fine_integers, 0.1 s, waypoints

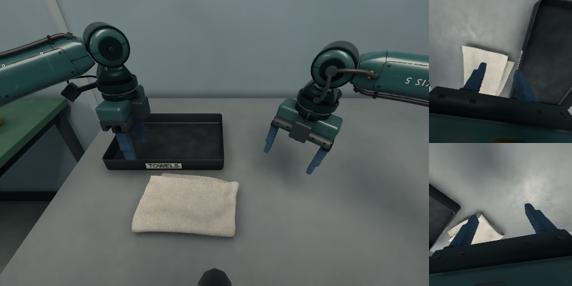R 455 -166 926, 2 12 -99, -56 -82 -11, 90. L 471 176 946, -6 -1 -100, 99 -8 -6, 54. Base. Head 0 40. Camera 114 0 1253, 77 0 -64, 0 -100 0
45506,-16616,92646,-28869,8892,280,8978,47081,17591,94608,-22869,-21017,774,5379,0,0,0,5,6993

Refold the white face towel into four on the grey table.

45210,-11778,90907,-29254,6928,60,7981,47094,17637,94609,-22931,-20984,773,5379,14,-50,3,5,7066
